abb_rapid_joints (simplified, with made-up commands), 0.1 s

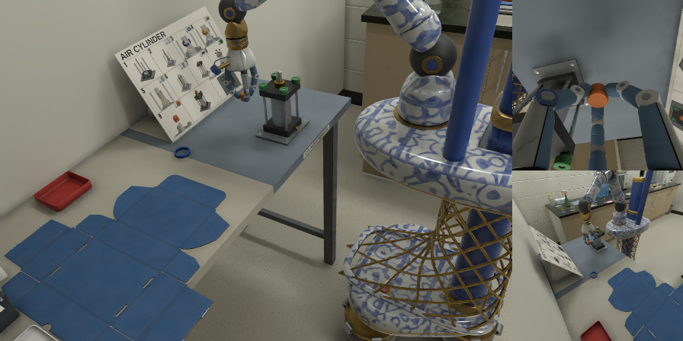R joints -15 33 7 89 -4 59 65, 532 178 940, -2 0 -100, 75 -66 -1, 21, tips 0 -18 146, 16 10 146, -16 9 146. Torso joints 506. Base. Camera -215 1106 1580, 49 -62 -61, -82 -56 -10
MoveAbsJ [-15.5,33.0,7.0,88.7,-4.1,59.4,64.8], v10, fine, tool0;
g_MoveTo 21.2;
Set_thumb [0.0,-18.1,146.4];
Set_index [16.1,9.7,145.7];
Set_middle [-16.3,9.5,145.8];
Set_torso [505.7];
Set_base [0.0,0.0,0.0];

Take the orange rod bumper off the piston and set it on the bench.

MoveAbsJ [-16.4,38.1,5.9,90.3,-4.4,52.1,66.7], v300, fine, tool0;
g_MoveTo 6.5;
Set_thumb [0.0,-2.2,138.5];
Set_index [-1.3,-0.9,135.2];
Set_middle [1.4,-0.9,135.2];
Set_base [-0.2,0.0,0.0];
